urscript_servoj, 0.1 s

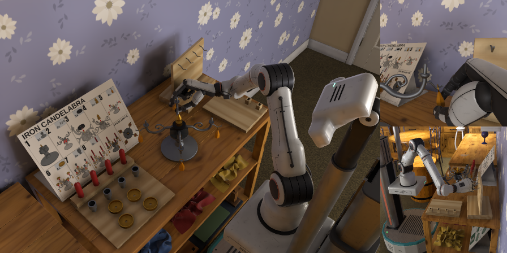R joints 37 39 99 66 89 -130, 687 -121 82, 31 71 -63, 82 13 56, 5, tips 22 48 176, 23 85 178, 10 64 89, -15 60 80, -31 59 72. Torso joints 381. Base. Camera -103 727 1154, 44 -53 -72, -76 -65 1
servoj([0.6434, 0.6836, 1.7222, 1.1559, 1.5534, -2.2719])
rq_move(246)
set_thumb([0.022, 0.048, 0.176])
set_index([0.023, 0.085, 0.178])
set_middle([0.010, 0.064, 0.089])
set_ring([-0.015, 0.060, 0.080])
set_little([-0.031, 0.059, 0.072])
set_torso([0.381])
set_base([0.000, 0.000, 0.0000])

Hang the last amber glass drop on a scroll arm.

servoj([0.6406, 0.6865, 1.6957, 1.1055, 1.5369, -2.1679])
rq_move(255)
set_thumb([0.024, 0.058, 0.174])
set_index([0.024, 0.075, 0.175])
set_ring([-0.015, 0.061, 0.079])
set_little([-0.030, 0.059, 0.072])
